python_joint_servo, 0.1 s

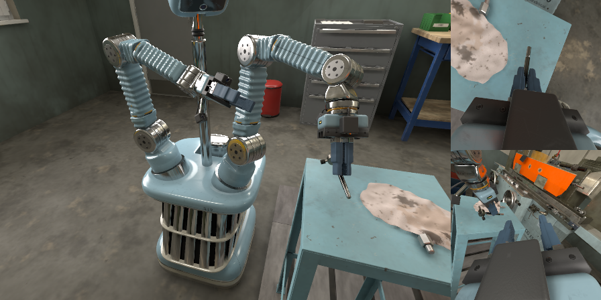R joints -84 8 -13 119 -141 24 102, 301 240 976, 56 83 1, 67 -46 59, 50. L joints 60 -26 12 107 16 56 -43, 344 484 851, 57 12 -81, 23 -97 1, 9. Torso joints 255. Camera 848 370 1190, -81 -26 -53, -29 96 -2
right.servo_j([-1.460, 0.135, -0.234, 2.077, -2.456, 0.425, 1.784])
right.gripper.move(0.050)
left.servo_j([1.040, -0.451, 0.211, 1.868, 0.283, 0.972, -0.758])
left.gripper.move(0.009)
torso.move(0.255)

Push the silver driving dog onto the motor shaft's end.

right.servo_j([-1.461, 0.135, -0.234, 2.076, -2.452, 0.425, 1.781])
left.servo_j([0.985, -0.472, 0.088, 1.970, 0.354, 0.880, -0.919])
left.gripper.move(0.000)
